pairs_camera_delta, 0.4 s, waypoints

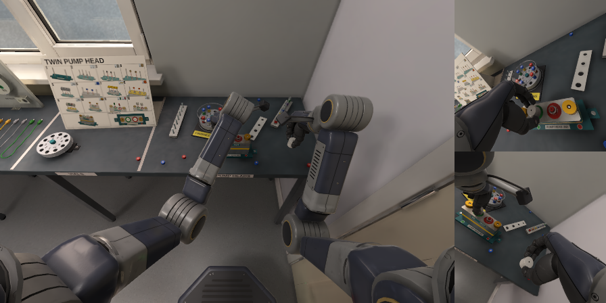R 206 -36 589, 0 61 79, -1 -79 61, 18, tips 15 30 124, 24 62 126, 6 63 125, -10 43 56, -22 41 51. L -1 -67 718, 0 63 78, 37 73 -58, 25, tips 15 -27 125, 24 -66 125, 6 -67 125, -10 -40 63, -21 -39 57. Base. Head 0 52. Camera 636, 0 -61 -79

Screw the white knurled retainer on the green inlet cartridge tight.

R: position x=+0 y=+0 z=+0 grip=-15 thumb thumb_x=+2 thumb_y=+12 thumb_z=-3 index index_x=-2 index_y=-8 index_z=-3 middle middle_x=+0 middle_y=-5 middle_z=-2 ring ring_x=+0 ring_y=+0 ring_z=+0 little little_x=+1 little_y=-1 little_z=+1 | L: position x=+0 y=+0 z=+0 rotation rx=+0.4 ry=-14.1 rz=-17.3 grip=-10 thumb thumb_x=+0 thumb_y=-4 thumb_z=+0 index index_x=+0 index_y=+6 index_z=+0 middle middle_x=+0 middle_y=+6 middle_z=+0 ring ring_x=+0 ring_y=+0 ring_z=+3 little little_x=+0 little_y=+0 little_z=+3 | base forward=+0 left=+0 turn_left=+0.0
